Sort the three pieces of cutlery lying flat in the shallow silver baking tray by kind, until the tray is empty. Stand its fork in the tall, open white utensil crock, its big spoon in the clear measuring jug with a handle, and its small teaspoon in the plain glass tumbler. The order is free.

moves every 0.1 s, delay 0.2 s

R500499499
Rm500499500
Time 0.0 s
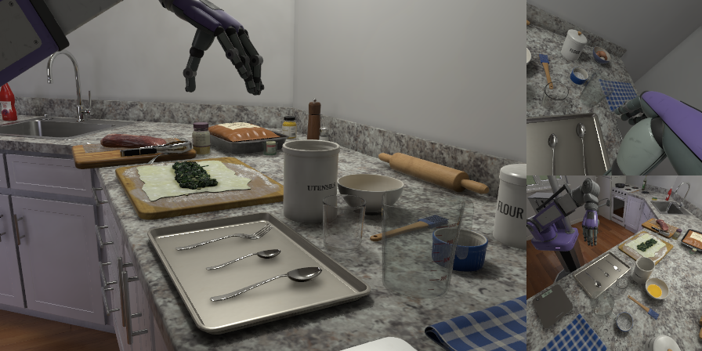C515 R484513435500600500593500464093t515490622i521603619m504605623r487605619l472601598e443475425

Ri498500500m500485501r500493502l500498501
Ri496500500m500461494r500464501l501481507
Ri495500500m501442477r501442485l504457503
Rm502449466r503439464l509440482
Rm502470470r504461462l509451468
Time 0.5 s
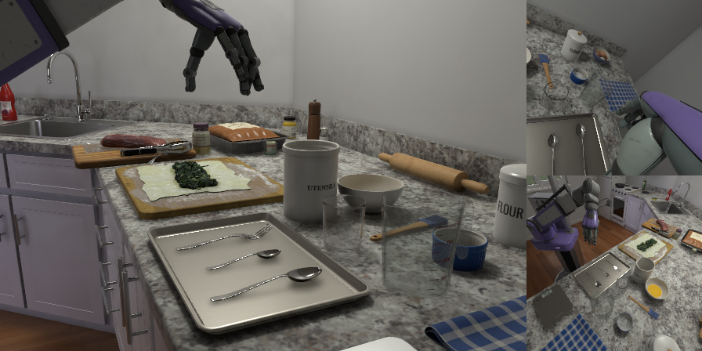C515 R484513435500600500593500464080t515490622i518603619m504567618r487571621l473582605e443475425

Ri499500500r503484472l507474470
Rm501497493l503492483
Rr500499494
R497510502500504500500t500504500i500497501r500499497
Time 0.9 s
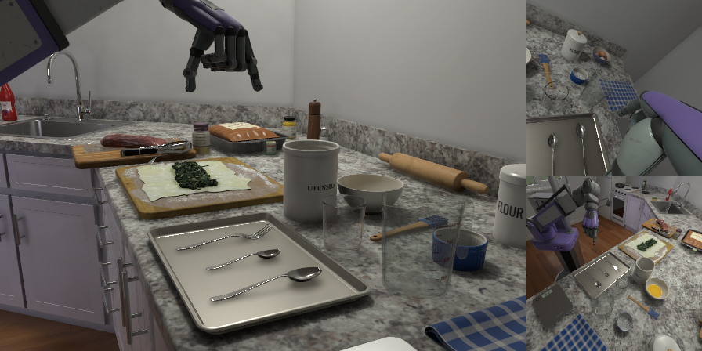C515 R484513435500600500593500464065t515490622i516603619m506537588r491532581l481533573e443475425

R493526507501509501500t500508500i500494502l501500499
R489541512501514501500t500510500i500491503
R488547514501516501500t500510499i499490502
R487550515501517501500t500510496i499490497
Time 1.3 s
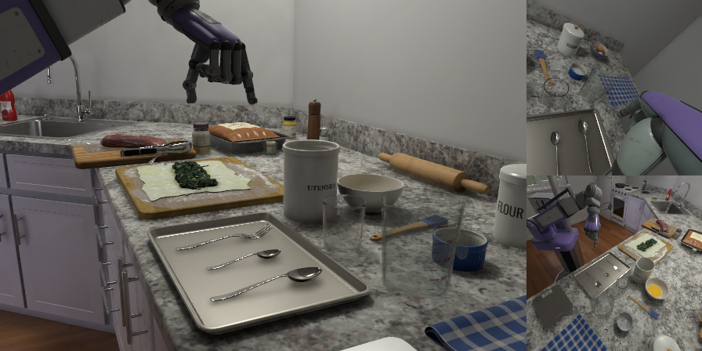C515 R482523438499600501589501454055t515497622i516598620m506537587r491531579l482532571e442482429

R487549515501517501500t500511489i500490492
R486550515501518501500t500510487i500490487
R487549515501518501500t501510489i501490487
R487549515501517501500t501509492i501490491
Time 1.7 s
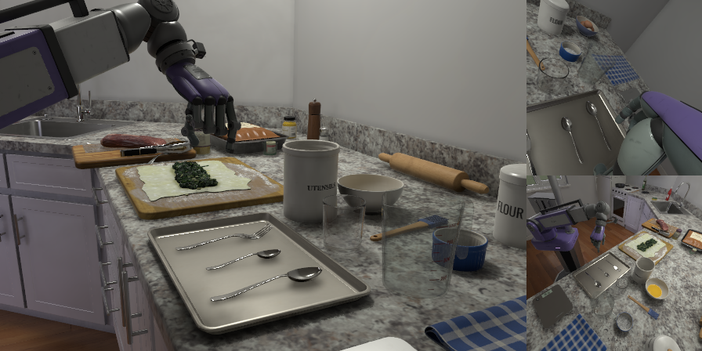C515 R477543445499600502575502434034t515511613i515584614m506537587r491531579l482532571e440499439

R487550515501517501500t502510495i502490496
R486550515501517501500t501505498
R487549515500517501500t500504499i500498500
R487545514500516501500t499500500i500499500
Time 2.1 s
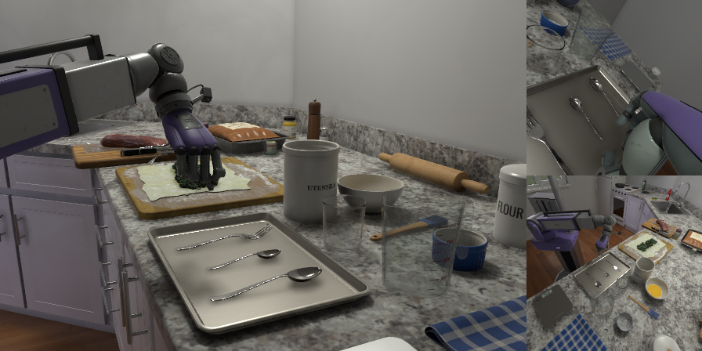C515 R471564451499600503557503418017t517522605i517572606m507537587r491531579l482532571e440516449

R489540512501515501500t500503499i501496498m500499499r500500498l501500499
R493528508501510501500t500500499i500498500m499500500r500500499l501500500
R497512503i500499500
R499501500500501500500t500503499i500497499m500500499r500499498l500500499
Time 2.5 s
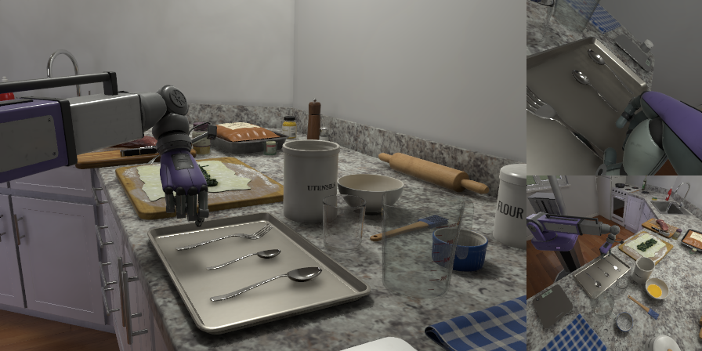C515 R467581456499600504539504408014t517524604i518569605m506536586r491531578l482532570e440530457

Rt501501500i500501500m500500501r500499500l500500501
Rr499500500
Rr500500501
hold
R500498498
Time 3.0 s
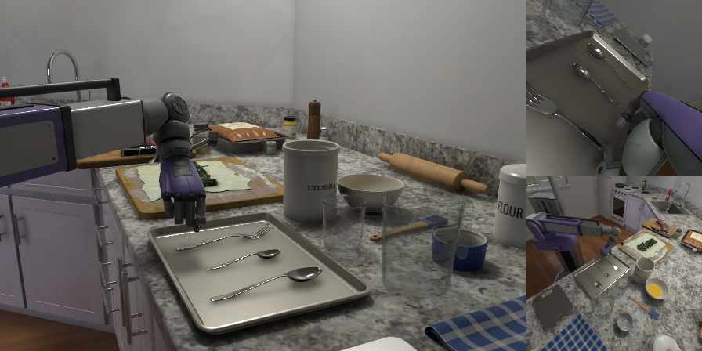C515 R467581457499600503538504408013t518525604i517570605m506536587r491531578l481532570e440530457

hold
Rr500500499
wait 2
R500508500500499500500
R501517501500498500500
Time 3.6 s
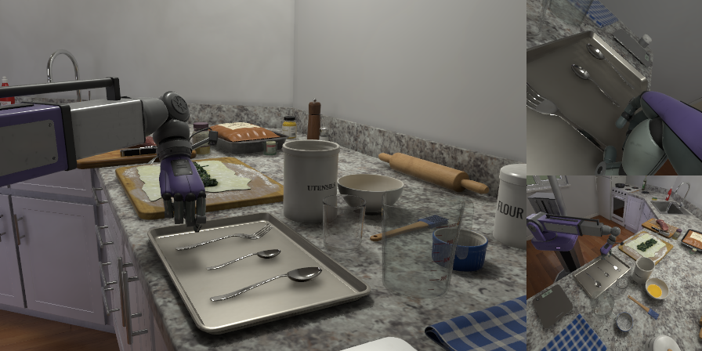C515 R467581456499600504538504408014t518525604i517570605m506536587r491531578l482532571e440530457

R501521501500498500500
R500518500500498500500
R500513500
R500509499
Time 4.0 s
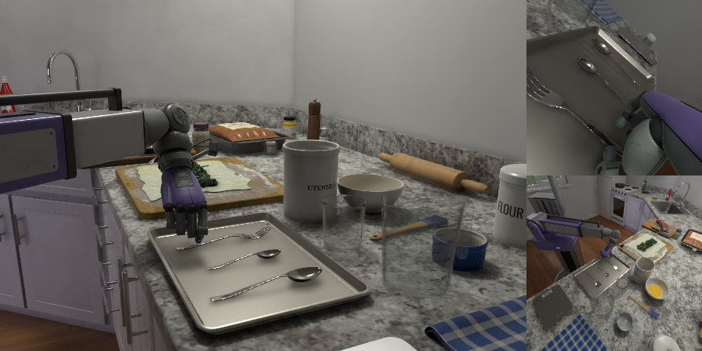C515 R467588457499600503540503409014t518525604i517570605m506536587r491531578l482532571e440536457

R500505499
R500503499
Rt499500500
hold
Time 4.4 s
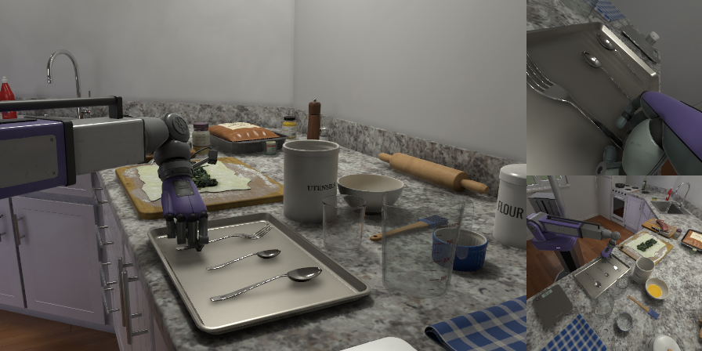C515 R467591457499600503541503409013t518525604i518570604m506536587r491531578l482532571e440538457

hold
Rt500503500i500498501
Rt500505500i500496501
hold
Ri500496501
Rt500502500i500496500
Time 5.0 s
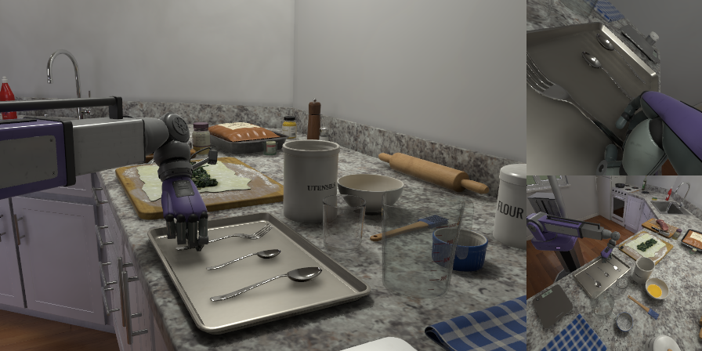C515 R467591457499600503541503409008t517529604i518567604m506536587r491531578l482532571e440538457

Ri500496500
Rt501502500i501496500
Rt500503500i500496500
Rt500503500i500496500
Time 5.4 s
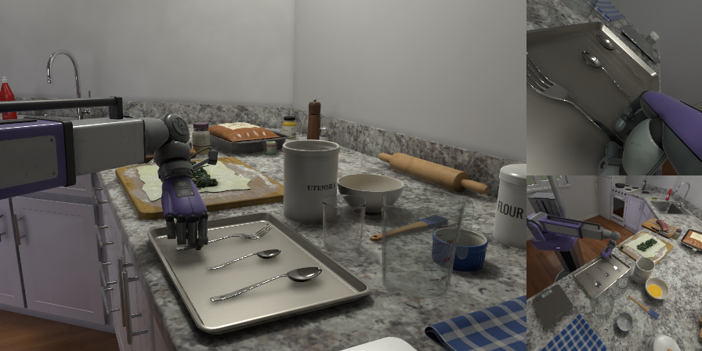C515 R467591457499600503541503409003t517531604i518563604m506536587r491531578l482532571e440539457

Rt500503500i500496500
Rt500503500i500496500
Rt500503500i500496500
Rt500503500i500496499
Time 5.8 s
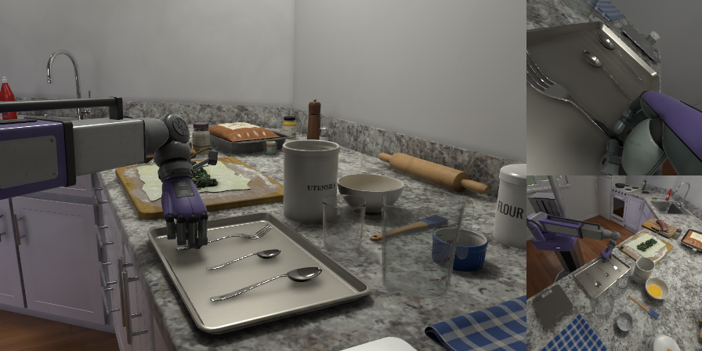C515 R467591457499600503541503409000t517534604i519558603m506536587r491531578l482532571e440539457

Rt500500499i500499499m500500499l501501499
Rt501503498i501497498m500499496r500499496l501500497
Rm501498496l502499496
Rt501504498i501496498m501498496r500499496l502499496
Rt500503499m500498496r500499496l502499496
Rm500498496r500499496l501499496
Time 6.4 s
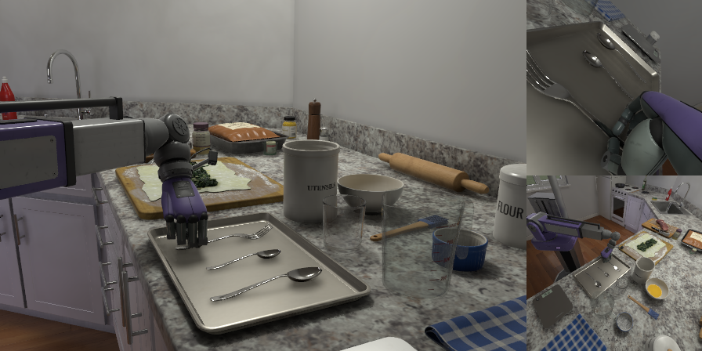C515 R467591457499600503541503409000t518537603i520556603m506535584r492531576l482532568e440538457

Rm500499496r500499496l501499496
Rm500499496r500499496l501500497
Rm500499496r500499496
R500497499m500499496r500499496l500501498
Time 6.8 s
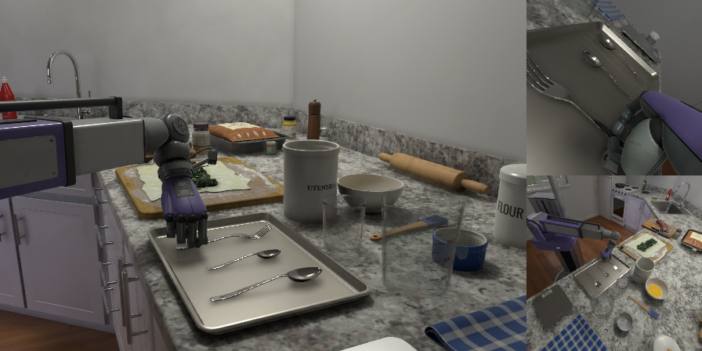C515 R467591457499600503541503409000t518537604i520556603m507533579r492529571l483530562e440538457

R500494498
R500491498
R500489499t500504498i501495498m500501498r500500497
R500486499
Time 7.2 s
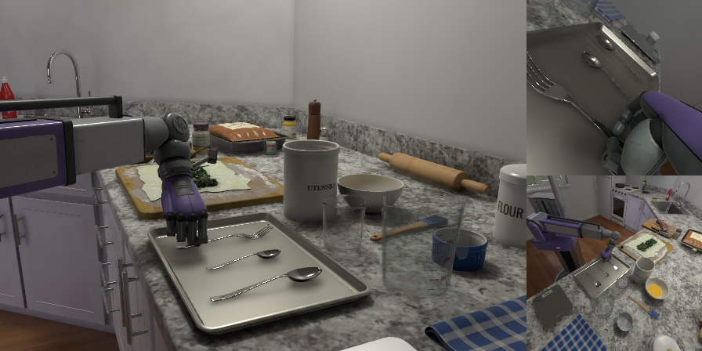C515 R467590457499600503541504409000t518537604i520556603m507532575r492528568l483531559e440537457

R500484499
R500479499
R501474499
R502467500501498500500
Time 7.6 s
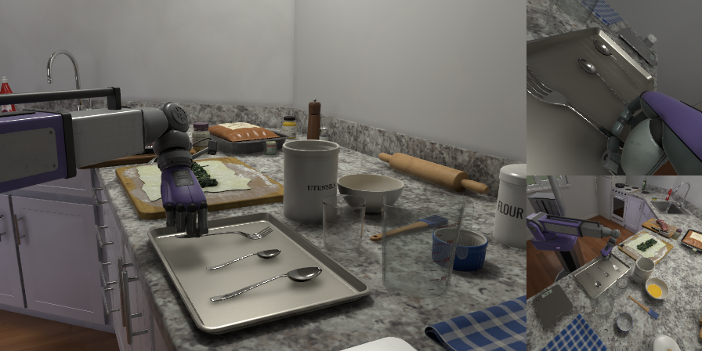C515 R467584457499600503541504409000t518537605i520555603m507533573r492528567l483531559e440532457

R504463501501495500500
R508463503500489500500
R512467505499483501500
R515470506499480501500
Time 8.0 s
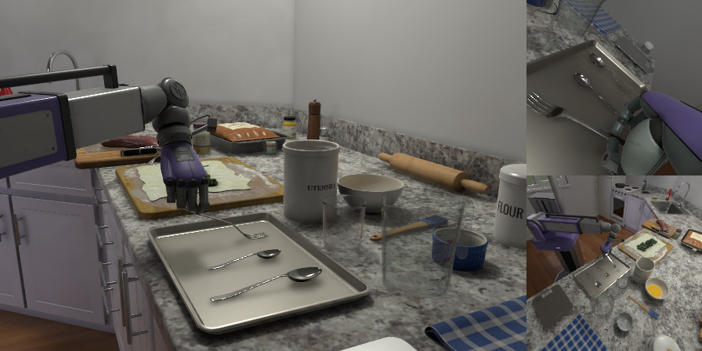C515 R468573458499600504544504410000t518537605i520555604m507533573r492528567l483531559e440523457

R516472507499480500500
R516475507499480500500
R516476508498480500500
R516476508498480500500
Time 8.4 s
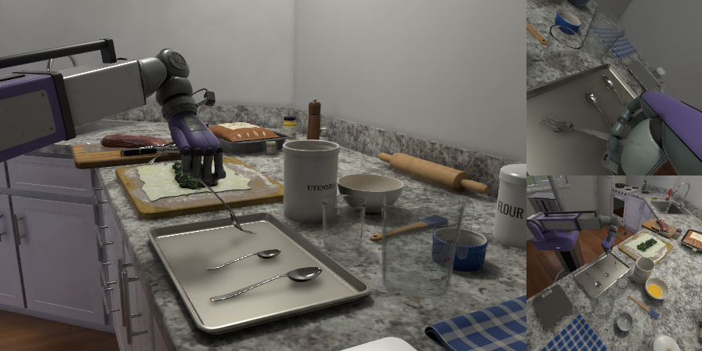C515 R473560460496600502565504424000t518537605i520555604m507533573r492528567l483531559e441512456

R515476508498480500500
R515476508498480500500
R516477508498480500500
R516477509498480500500
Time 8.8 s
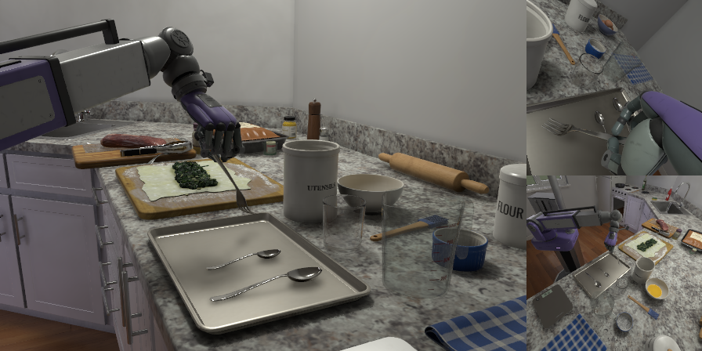C515 R480549464495600497585502448000t518537605i520555604m507533573r492528567l483531559e444503456

R516477509498480499500
R515477509497480499500
R515477509497480499500
R515477509497480499500
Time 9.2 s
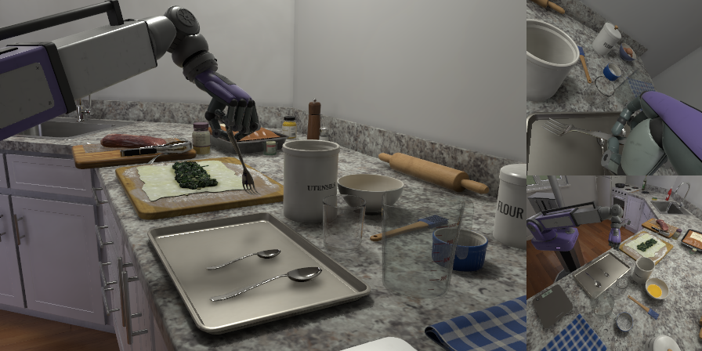C515 R486541468496600493596501471000t518537605i520555604m507533573r492528567l483531559e447497455

R515477510497480498500
R515477510497480498500
R515477510497480498500
R515478510496480498500
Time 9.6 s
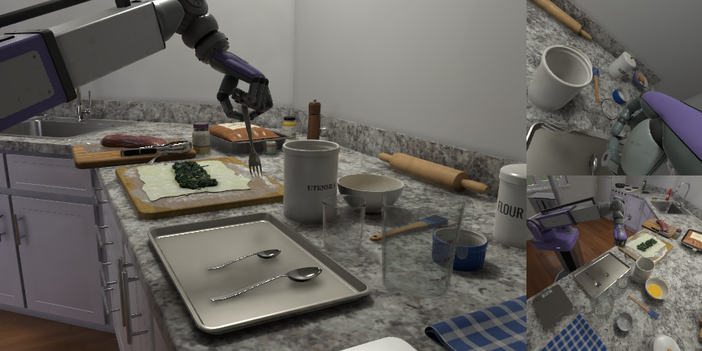C515 R493531473501599486600499502000t518537605i520555604m507533573r492528567l483531559e452488455

R515478511496480498500
R515478511496481497500
R515478511496481497500
R515479511496481496500t501505496r500501498
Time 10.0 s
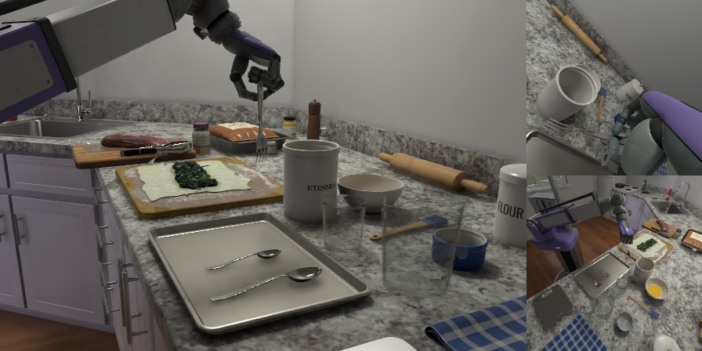C515 R499524476507598482596498527000t518537605i520555604m507533573r492528567l483531559e456482455

R515480512496480496500
R514481512496481496500
R515481512495481496500
R516483512495481495500
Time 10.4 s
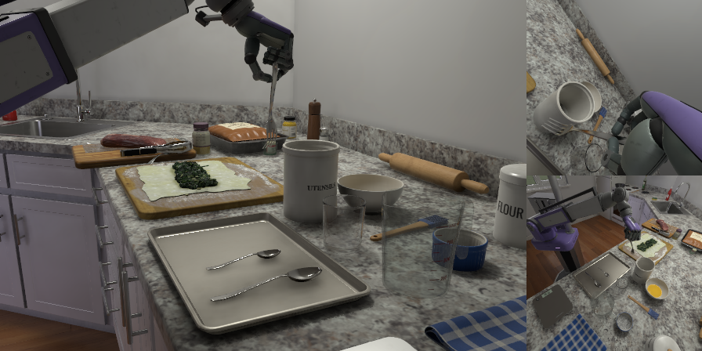C515 R506514482518596479583496555000t518537605i520555604m507533573r492529566l483531559e462475456

R516485513495481495500
R516487513495481494500
R516489514495481494500
R517493514495482493500
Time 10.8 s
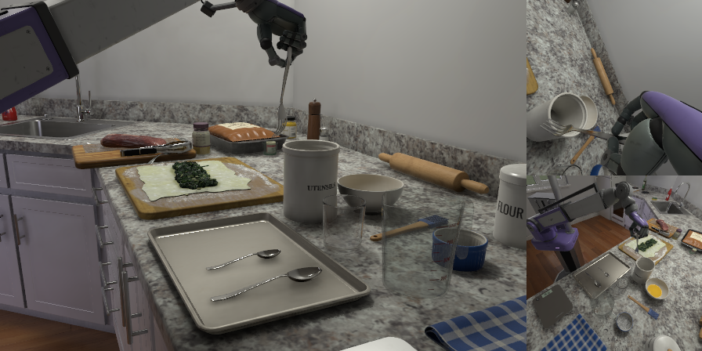C515 R513509487529593477568497573000t518537604i520556604m507533573r492529566l483531559e467471457

R518496514495482493500
R519497515494482493500
R519498515494482493500
R518499515494483492500
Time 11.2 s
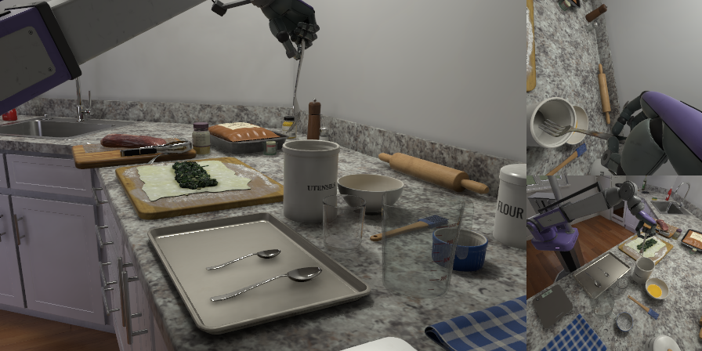C515 R521505494544587480544498590000t518537604i520556604m507533573r492529566l483531559e475469460

R518500514495483492500
R516501512496485493500
R513501509496488494500
R507500505498493496500
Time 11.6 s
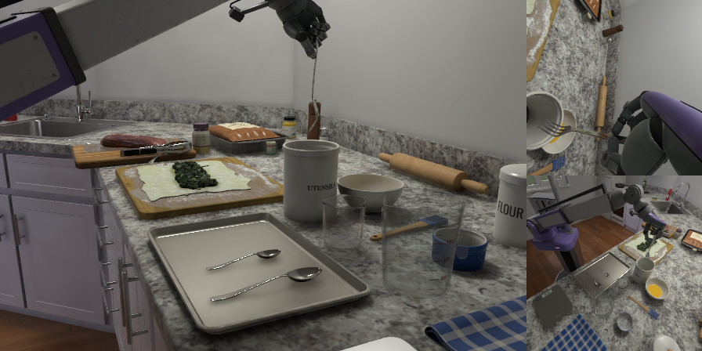C515 R529505501557580485521503598000t518537604i520556604m507533573r492529566l483531559e482471463

hold
hold
hold
hold
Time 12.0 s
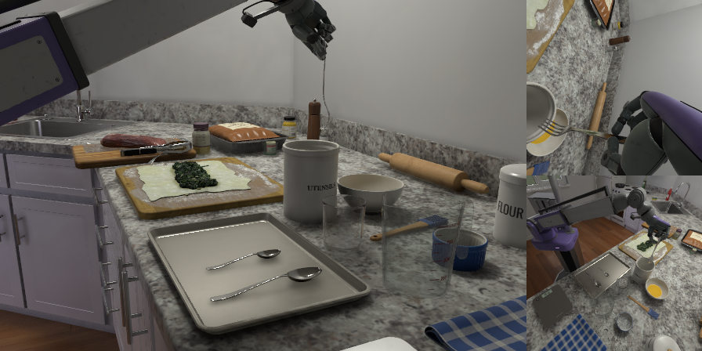C515 R532506503562577488513505599000t518537604i520556604m507533573r492529566l483531559e484471464

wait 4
R501510497502503506500
R503522495503506510500
R506535494504507511500t501504498i500495497
R506543494503506509500
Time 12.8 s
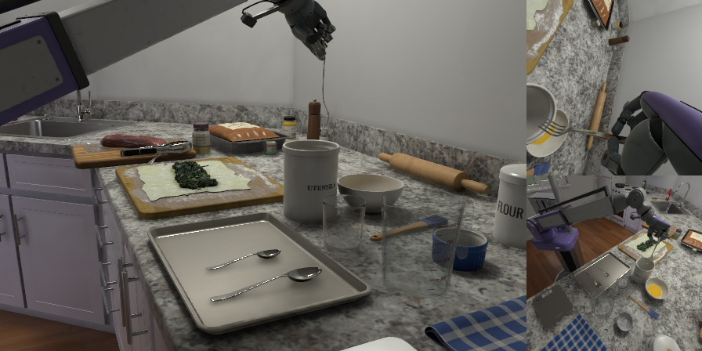C515 R532508503558581488515504599000t518537604i520556604m507533573r492529566l483531559e486474463

R505547495
R504548496501501502500
R504546497
R504543497
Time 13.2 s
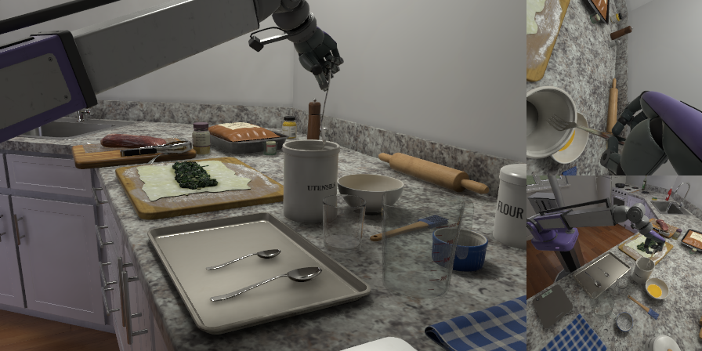C515 R534526501549586487522503598000t519537605i520556604m507533573r492529566l483531559e490489462

R503535497
R503528497
R502519498
R501514498
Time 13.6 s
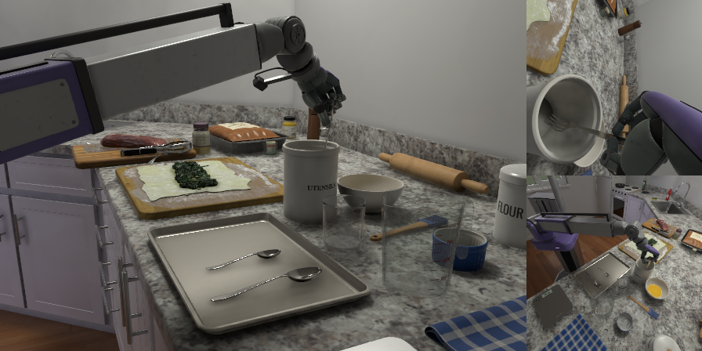C515 R536543500548587487522502598000t519537605i520556604m507533573r492529566l483531559e491502461

R500507499
hold
hold
hold
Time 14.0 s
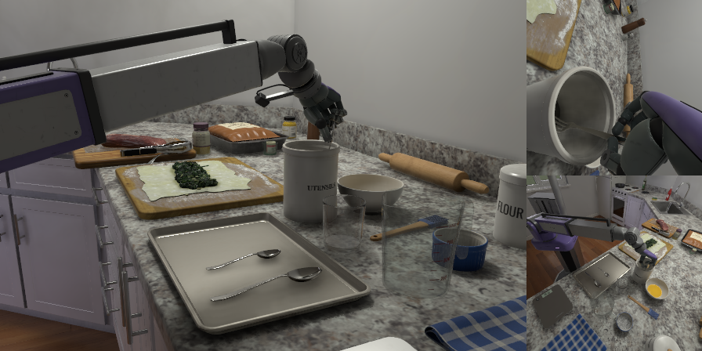C515 R537548500548587487522502598000t519537605i520556604m507533573r492529566l483531559e492506461

Rt499502499i500498499
Rt501500500i500499500r500500501l500500501
Rt500499500i500501500r500500501l500500501
Rr500500499l501500500
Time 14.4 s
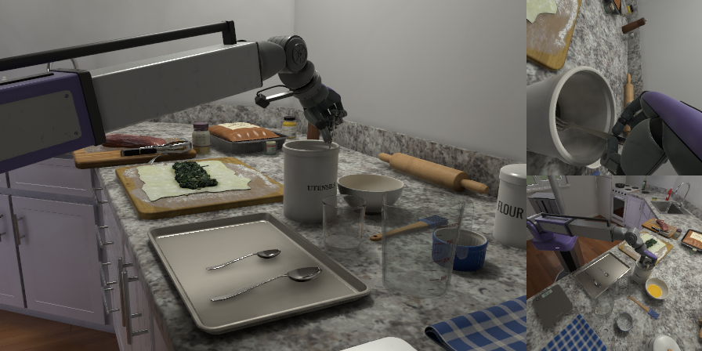C515 R537548500548587487522502598000t519537605i520556604m507533573r492529566l483531559e492506461

Rt500498500i500502500r500500499l500500499
Rt499496500i499505501m500500505r500500503l500500502
Rt499493499i499508501m500502510r499501507l499501505
Rt498492500i498510501m500502511l500501506
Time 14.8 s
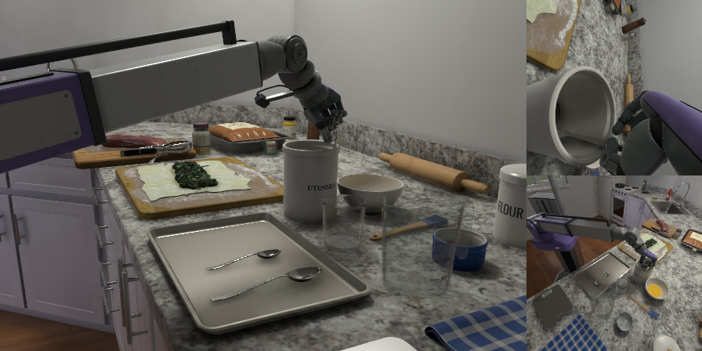C515 R537548500548587487522502598000t519536605i520557604m507533573r492529567l483531559e492506461

Rt498490500i498511500m500501506r499502507l500501507
Rt499492501m500501503l500501506
Rt500496500m499501503l500500504
Ri500502500r500500502l500500504
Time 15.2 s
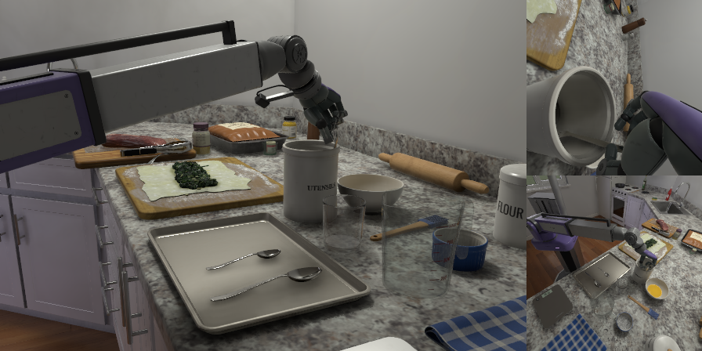C515 R537548500548587487522502598012t517525604i517569605m507535584r491530575l482532566e492506461

R498493499m500501502r500500501l500500502
R495482498m500501501l500501502
R490469498
R487458499
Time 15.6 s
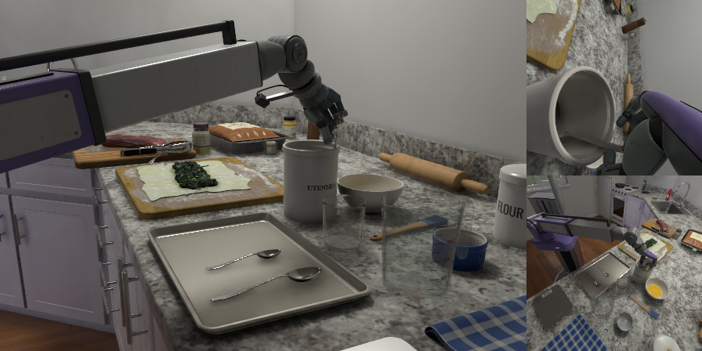C515 R537548500548587487522502598016t517523604i517572605m506536586r491531578l482532570e492505461

R486454499
R486454499
R489465499
R494482499
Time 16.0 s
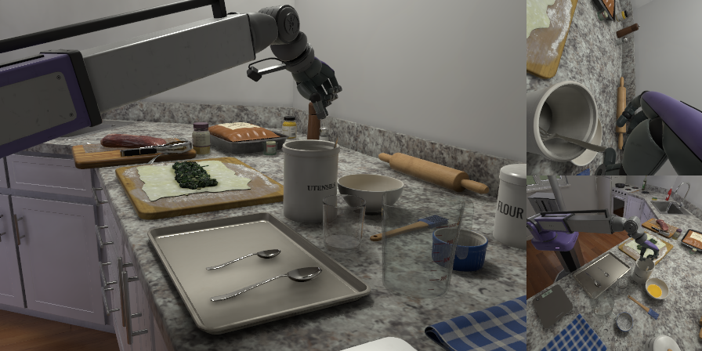C515 R532531500549586487522502598017t517523604i517572605m506536587r491531578l482533570e487489460

R499495499
hold
hold
hold
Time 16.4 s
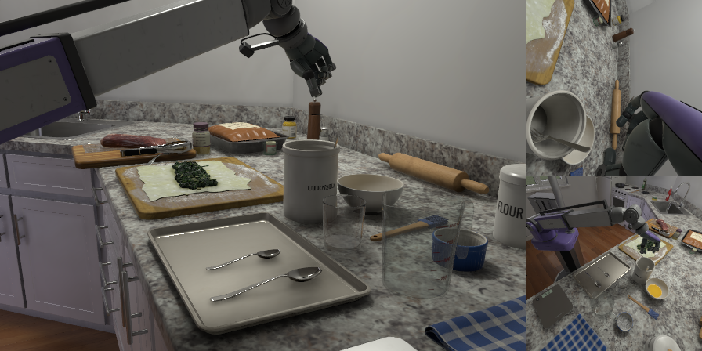C515 R529524500548587487522502598017t517523604i517572605m506536587r491531578l482533570e485485460

Rt500498503i500504505m500502503
Rt501490511i500513512m499512518
Rt500479516i502524514m498539534
Rt498473514i506525509m500560532
Rt498478507i504514503m501551519
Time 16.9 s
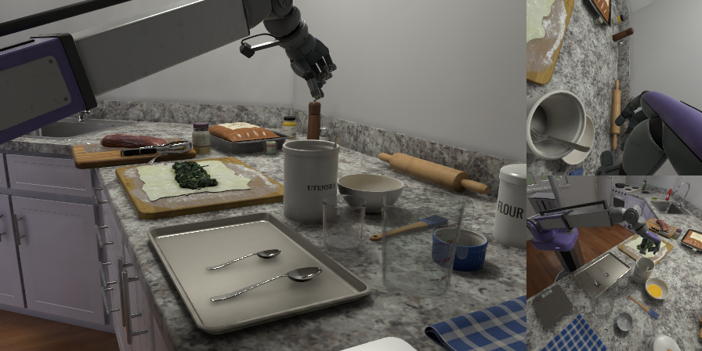C515 R530524500548587487522502598039t518513615i517586617m505549606r491531578l482533570e486485460

Rt500488501i504507499m501534503
Rt501494500i502503499m501515499
hold
R498499496t498502500i501500500m500500499
